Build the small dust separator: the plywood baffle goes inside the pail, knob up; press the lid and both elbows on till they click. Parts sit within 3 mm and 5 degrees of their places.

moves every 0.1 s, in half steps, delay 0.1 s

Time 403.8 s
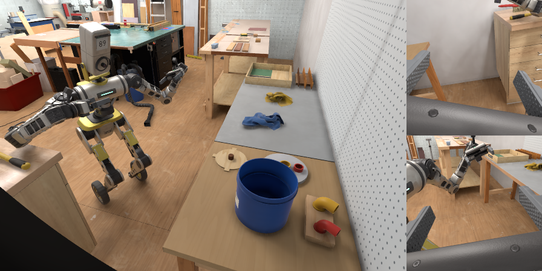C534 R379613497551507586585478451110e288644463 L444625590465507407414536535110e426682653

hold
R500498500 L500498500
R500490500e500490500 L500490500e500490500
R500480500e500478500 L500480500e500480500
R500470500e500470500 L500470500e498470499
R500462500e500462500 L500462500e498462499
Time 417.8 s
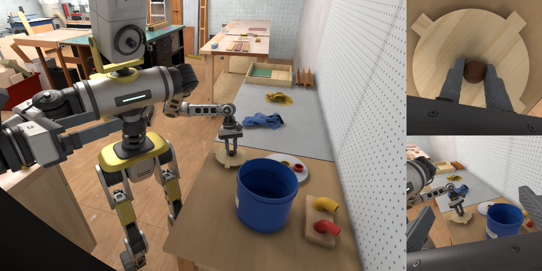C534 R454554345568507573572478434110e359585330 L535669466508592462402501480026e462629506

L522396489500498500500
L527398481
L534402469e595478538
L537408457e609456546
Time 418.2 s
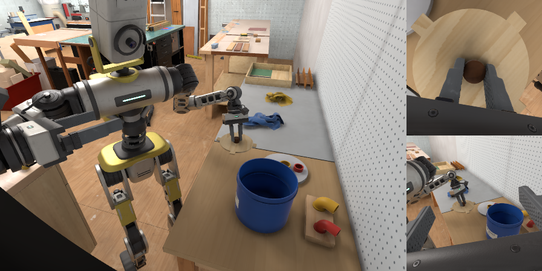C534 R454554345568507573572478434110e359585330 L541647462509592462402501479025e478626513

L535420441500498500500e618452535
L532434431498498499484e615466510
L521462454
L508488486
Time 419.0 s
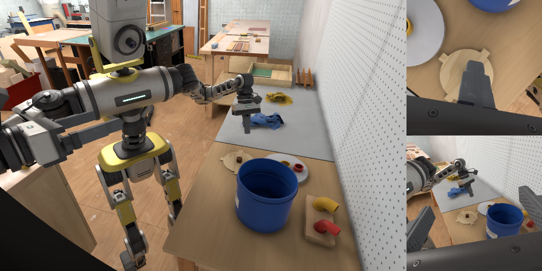C534 R454554345568507573572478434110e359585330 L548633450509592462402501479000e500619517

L493546523502500501540
L488568536504498502540
L486584546504498502531
L484592550502498501500
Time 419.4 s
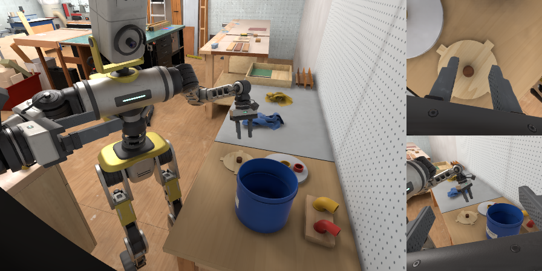C534 R454554345568507573572478434110e359585330 L545647458508593464402500478062e487621518

L486592546502498501500
L490576530504498502500
L496554516
L500528506
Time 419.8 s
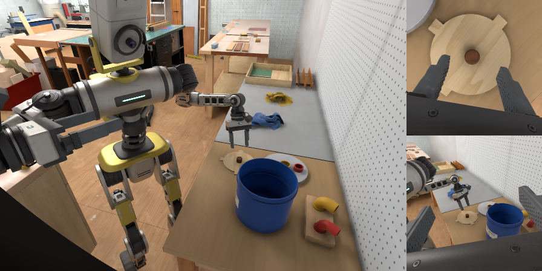C534 R454554345568507573572478434110e359585330 L543663464508593465403500477062e476622517

L499510502
hold
hold
L502520494
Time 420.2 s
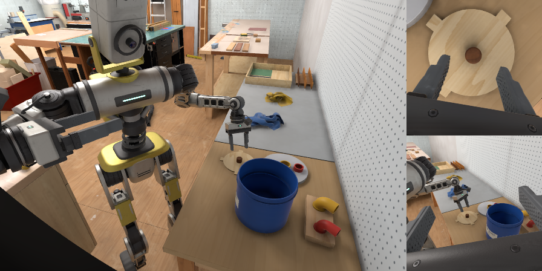C534 R454554345568507573572478434110e359585330 L543665465508593465403500477062e475622517

L502542490
L503552486
L503550486
L503544488
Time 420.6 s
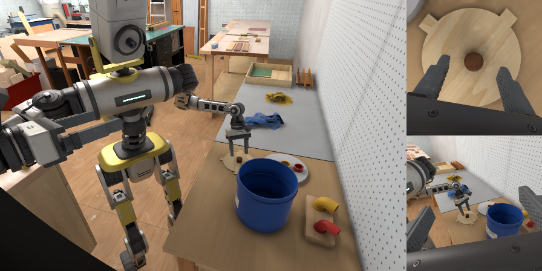C534 R454554345568507573572478434110e359585330 L544675462508593465403500477062e475625514

L502536490501500498500
L502520494
hold
hold
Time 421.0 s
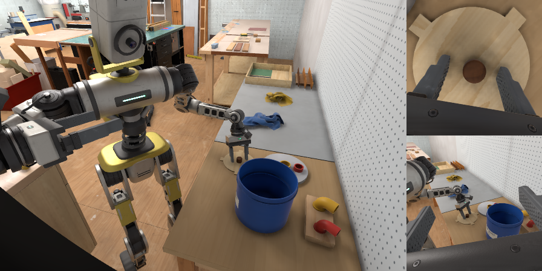C534 R454554345568507573572478434110e359585330 L544680461509593466403501477062e475627513

L500498500500500500460
L500500500500500500460
L500500500500500500460
L500500500500500500474
hold
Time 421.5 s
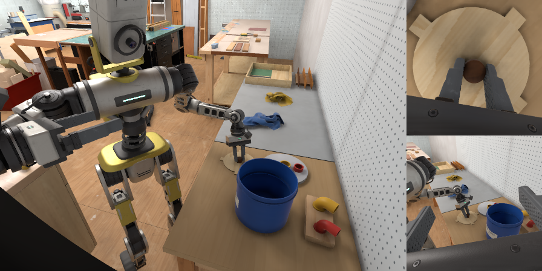C534 R454554345568507573572478434110e359585330 L544680461509593466403501477026e475627513

hold
L500478500e502500501
L501450498e506494507
L502422496e516486513
L500404494e526484515
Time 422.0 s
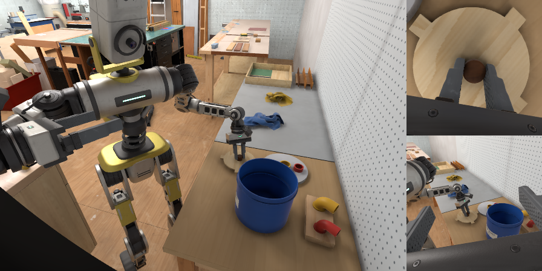C534 R454554345568507573572478434110e359585330 L544672460509593466403501477026e477625514

L503396486
L506394479
L508396471
L509402461500502500500
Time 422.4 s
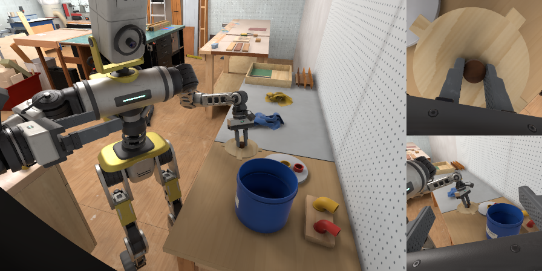C534 R454554345568507573572478434110e359585330 L545650457509594466403501477026e488622517

L512408449e605462508
L515416437e616448502
L516428424e621450484
L517438414
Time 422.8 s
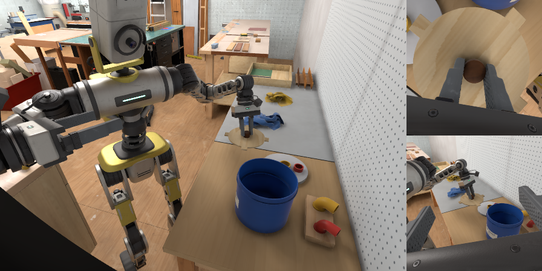C534 R454554345568507573572478434110e359585330 L548630445509594466403501478026e513613516

L516452407500502500500
L516464401
L518476397
L517486395
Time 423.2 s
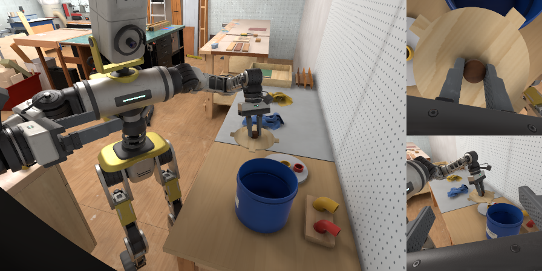C534 R454554345568507573572478434110e359585330 L551621425508594467402501478026e537595506

L515498394
L515510394496502498500
L515526398
L513540408e529398397
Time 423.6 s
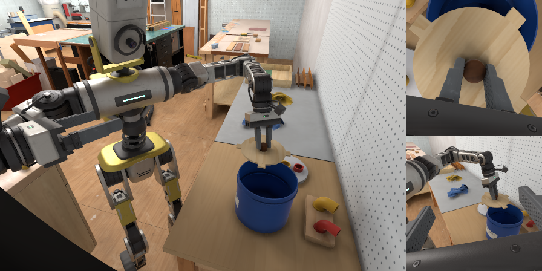C534 R454554345568507573572478434110e359585330 L555621402509594467402501479026e550563489

L507548436
L501546466497502501500
L501526487
L502508496
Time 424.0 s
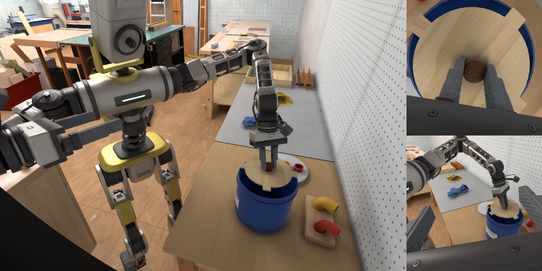C534 R454554345568507573572478434110e358585330 L556631390508594466402501479026e553556477

hold
hold
L500510500
L500520500501500498500
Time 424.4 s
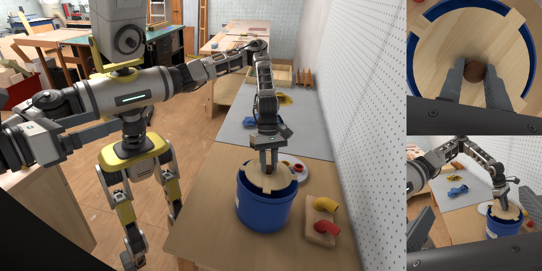C534 R454554345568507573572478434110e358585330 L556632390508594465402501480026e553556477

L501534498
L501544498
L500552500
L499554502
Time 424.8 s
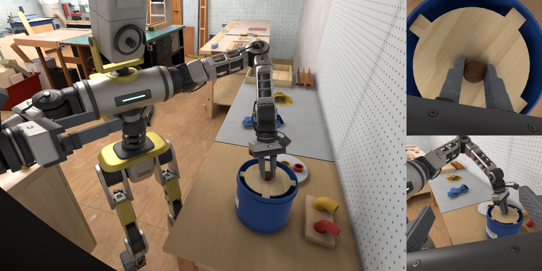C534 R454554345568507573572478434110e358585330 L556641390509594466402502479026e554557473

L499548502e503496471
L500540500e502494473
L501528498e502498479
L499522502e501500481
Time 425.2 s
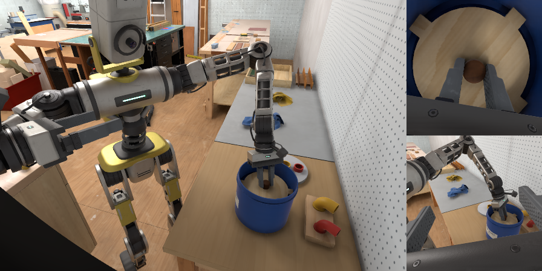C534 R454554345568507573572478434110e359585330 L556650390509594466402502479026e555557467

L499510502e500498489
L499504502e500498496
hold
hold
L502504501501500498518
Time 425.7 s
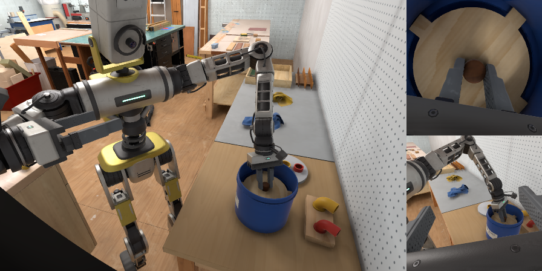C534 R454554345568507573572478434110e359585330 L556651390508593465402501479026e555556466

hold
hold
hold
hold
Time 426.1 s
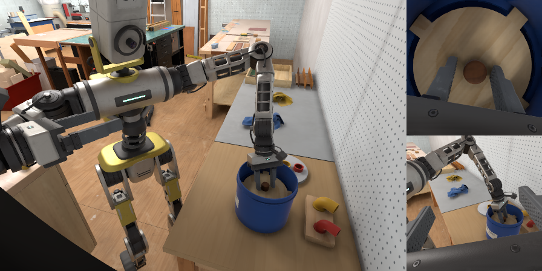C534 R454554345568507573572478434110e359585330 L556651390509594466402502479044e555556466

hold
R523508507498502504500 L500476500
R549516513496506509500 L500450500
R573524521497508514500 L500430500
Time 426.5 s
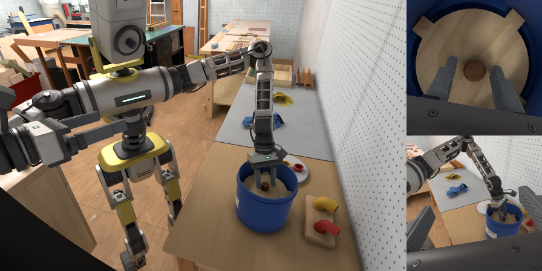C534 R459556346569510571572480433110e362585329 L556646390509593466402502479044e554555468

R591530526495510517500 L503420503500498500504
R600532530494510519500 L510422519496492500500
R598530531494512519500 L517434537492488499506
R580526526496510516500 L519460549490486498500
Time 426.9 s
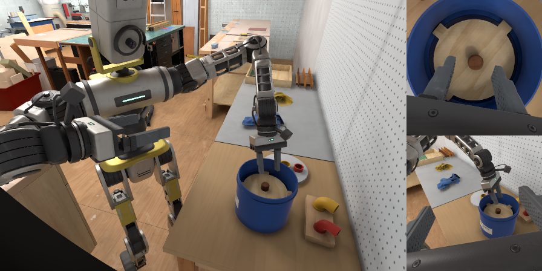C534 R480562352572523566569487429110e376582324 L558630394511592463403501475054e551555482

R562520518495508511500e547478491 L520482551491484496500
R553518513498508510500e537476493 L519492549491484496500
R555518514497508512500e543480496 L521494549491486496507e464672563
R563522519497506514500e553480496 L524502557491484496500e447658552
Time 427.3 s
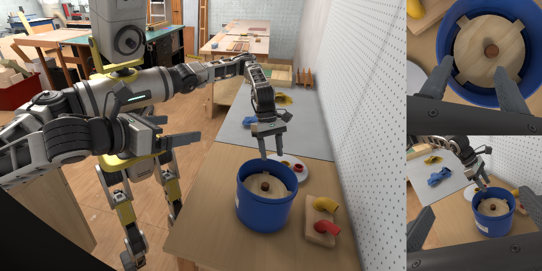C534 R493567356573531561566491425110e386578322 L562626404517589457407501464061e545583499

R570524520497508514500 L529506572489480495500e427630546
R577526523497510514500 L532512580488476493506e412612546
R588528527498510516500 L535520590486472492500e398596543
R585528526498510516500 L537530595487472490507e390580542
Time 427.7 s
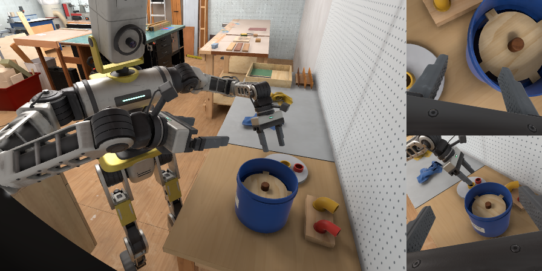C534 R510572361572540556562497422110e401572323 L568629421529583453414500449067e527609509

R565520520497508514500 L537540595487472490500e387564534
R537512511499504508500 L535548590486472488506
R514504503498502504500 L533556583486472488500
R503502499 L532566576487472488500
